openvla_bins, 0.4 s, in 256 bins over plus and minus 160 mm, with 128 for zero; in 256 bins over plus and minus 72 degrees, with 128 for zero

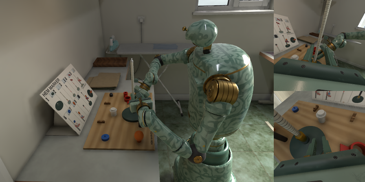R -32 85 1194, -61 79 -8, -60 -39 70, 20. L -4 23 1015, -25 -48 84, 97 -14 20, 36. Base. Camera 713, -3 -87 -49

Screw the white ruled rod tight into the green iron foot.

128 128 128 128 128 128 46 128 106 116 128 128 128 84 128 128 128
